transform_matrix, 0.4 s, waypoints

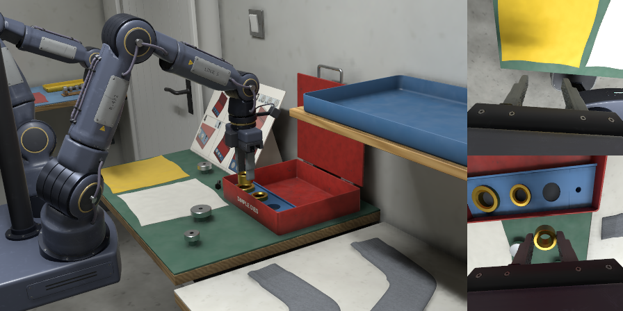R 496 -184 989, -1 0 -100, -1 -100 0, 37. L 282 342 1020, 0 -1 -100, 0 -100 1, 55. Base. Camera -162 -1421 1514, 43 84 -32, 88 -47 -6
right matrix: 1.000 -0.008 -0.009 0.496 -0.008 -1.000 0.001 -0.184 -0.010 -0.001 -1.000 0.989; gripper: 0.037
left matrix: 1.000 0.000 -0.005 0.282 0.000 -1.000 -0.005 0.342 -0.005 0.005 -1.000 1.020; gripper: 0.055
base: 0.000 0.000 0.000

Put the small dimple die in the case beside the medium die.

right matrix: 1.000 -0.009 -0.003 0.556 -0.009 -1.000 0.001 -0.205 -0.003 -0.001 -1.000 0.961; gripper: 0.027
left matrix: 1.000 0.000 -0.005 0.282 0.000 -1.000 -0.006 0.342 -0.005 0.006 -1.000 1.020
